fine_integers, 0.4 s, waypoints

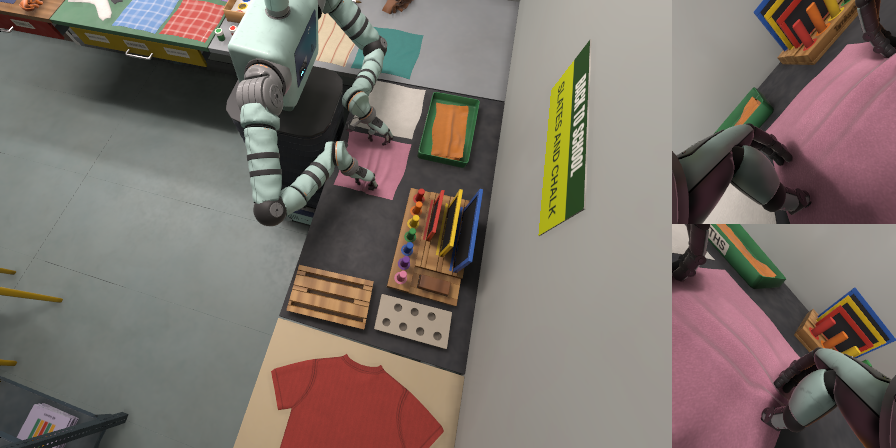R 352 -230 13, 2 -1 -100, 100 -2 2, 28, tips 12 16 104, 18 54 106, 3 58 105. L 355 -35 13, 1 0 -100, -100 2 -1, 40, tips 13 -8 104, 18 -58 105, 3 -64 105. Base. Camera 467 -766 1049, -16 32 -93, 96 29 -6
35204,-22975,1308,22323,21843,105,2766,1243,1581,10444,1786,5373,10612,300,5839,10501,35485,-3501,1270,-21860,22412,-147,4006,1275,-829,10440,1770,-5777,10532,328,-6413,10550,0,0,0

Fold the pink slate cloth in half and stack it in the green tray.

35020,-22985,1086,22343,21876,41,625,1234,2233,10451,1772,5153,10508,299,4930,10546,35322,-3517,1024,-21889,22445,-80,0,1573,-4706,9345,1668,-3451,9701,424,-5099,10169,-7,0,-1
